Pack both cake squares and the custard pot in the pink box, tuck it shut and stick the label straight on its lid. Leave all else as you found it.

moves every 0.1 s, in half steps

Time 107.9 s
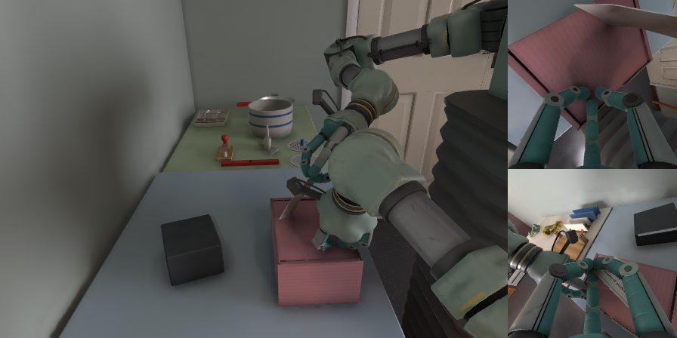C526 R525572386436542436494580559000t500493646i509505645m494505646e564540494 L534599373500587550500450587011t500514646i511493646m488493646e568567285

L478442477496516501500
L462430472492532502500i501500500m500502500
L449430470490546503500i497504498m501504499
L440434475490554501500m501505499
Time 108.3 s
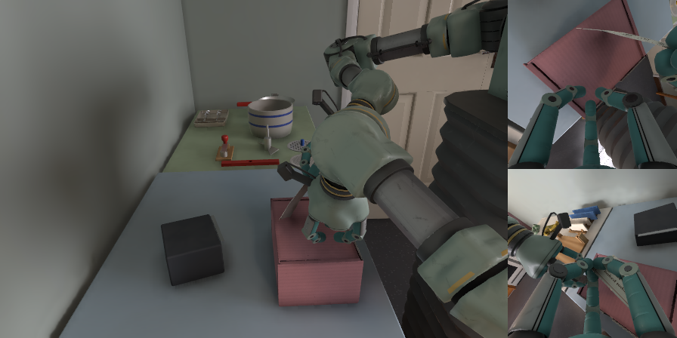C526 R525572386436542436494580559000t500493646i509505645m494505646e564540494 L530590369506588547511453587016t500514646i515490648m487490648e563558285

L435442487490554503500m501503499
L432452498490552503500
L437462505491546505500
L445470507492540502500i499501500
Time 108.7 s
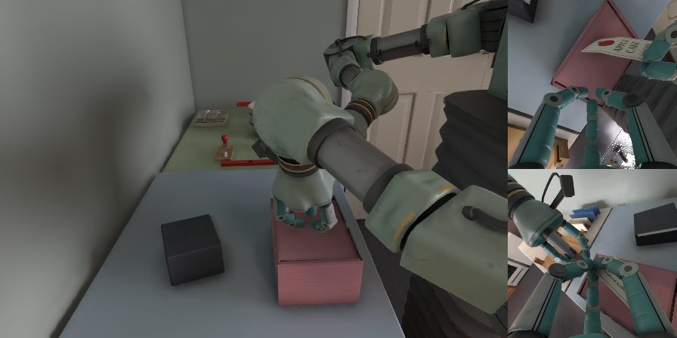C526 R525572386436542436494580559000t500493646i509505645m494505646e564540494 L519583367517590539536457583012t500514647i513492647m488493647e553544290

L464480505494528502500
hold
hold
hold
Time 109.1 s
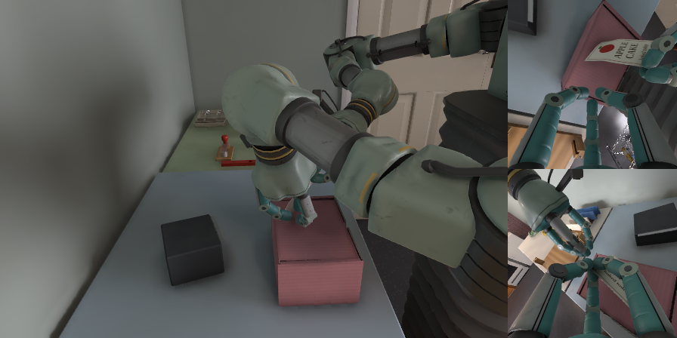C526 R525572386436542436494581559000t500493646i509505645m494505646e564540494 L515581368521591535546459579012t500514647i512493647m488493647e549539295

hold
hold
hold
hold
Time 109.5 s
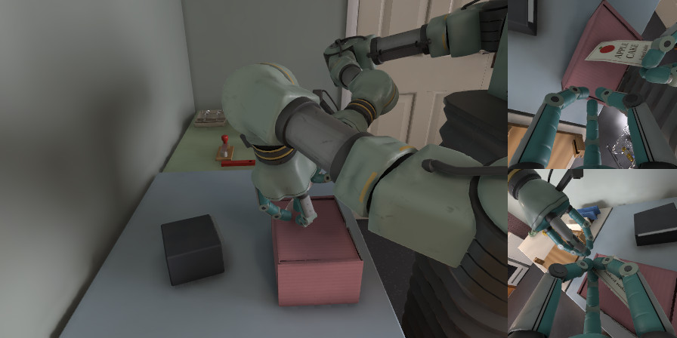C526 R525572386436542436494580559000t500493646i509505645m494505646e564540494 L515581368521591535546460579012t500514647i512493647m488493647e549539295

hold
hold
R505496496509496503500
R508494491519490507500
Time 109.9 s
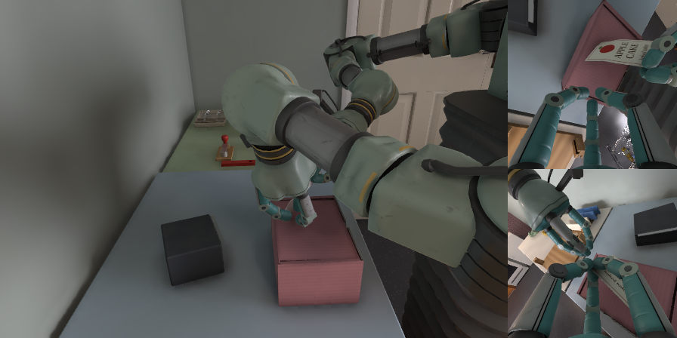C526 R525572386436542436493580559000t500493646i509505645m494505646e564539494 L515581368521591535546460579012t500514647i512493647m488493647e549539295

R512492486530484509500
R515492483537478511500
R517492480540476513500
R517494480542474514500
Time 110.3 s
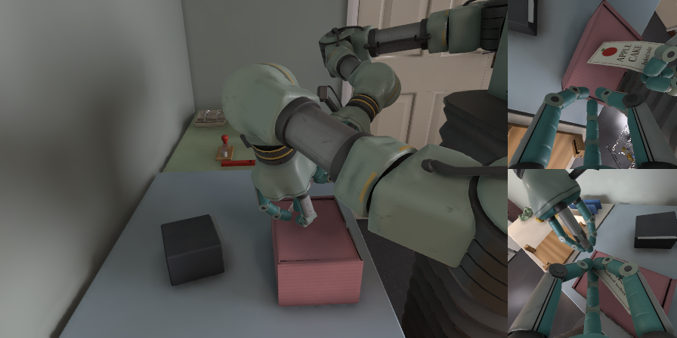C526 R527571384440550438483568571000t500493646i509505645m494505646e559531490 L515581368521591535546460579012t500514647i512493647m488493647e549539295

R517500480542472512500
R515506481542470512500
R515510481539470511500
R514512483535472510500
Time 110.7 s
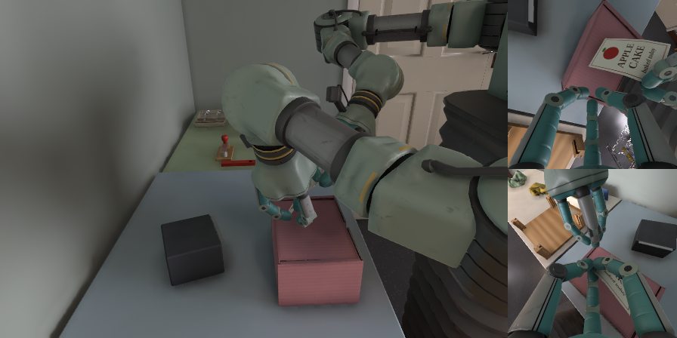C526 R529572381445558440469553579000t500493646i509505645m494505646e554520483 L515581368521591535546460579012t500514647i512493647m488493647e549539295

R514510485530474509500
R511508488525478507500
R510504491518484505500
hold
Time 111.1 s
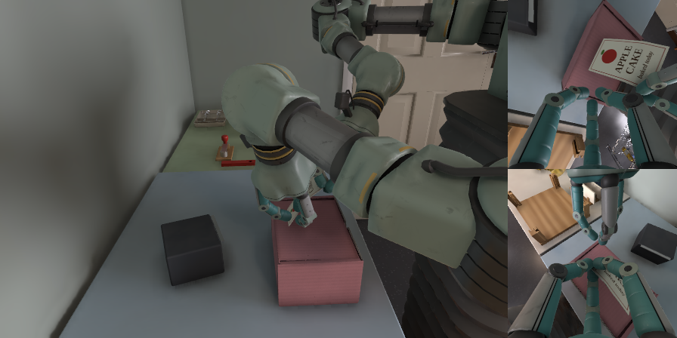C526 R531574379450565443455537582000t500493646i509505645m494505646e551513478 L515581368521591535546460579012t500514647i512493647m488493647e549539295

hold
hold
hold
R502508499503498503500
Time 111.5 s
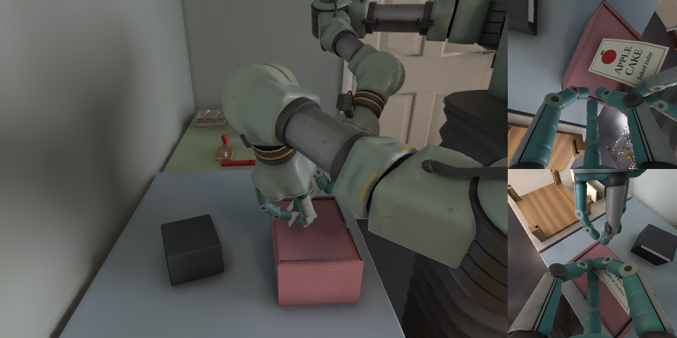C526 R531574379451566444454535582000t500493646i509505645m494505646e551512477 L515581368521591535546460579012t500514647i512493647m488493647e549539295

R501518497509494508500
R501528496514492510500
R501530496518490511500
R501530496518492511500
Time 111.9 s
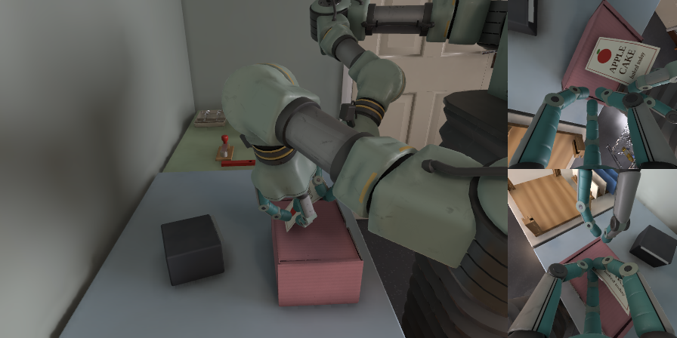C526 R531578378450567446450529582000t500493646i509505645m494505646e549513475 L515581368521591535546460579012t500514647i512493647m488493647e549539295

R501526496516492510500
hold
L503496501
hold
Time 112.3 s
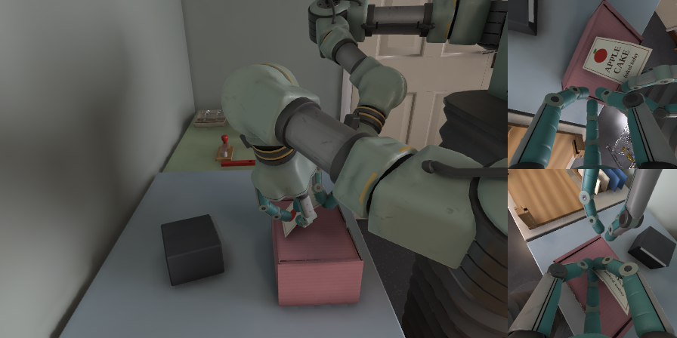C526 R530581378449569448446521581000t500493646i509505645m494505646e548513471 L515581368521591535546460579012t500514647i512493647m488493647e549539295

hold
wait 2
R504508501 L502502506
R509518501 L503506510
R516528503 L503510516501498502500
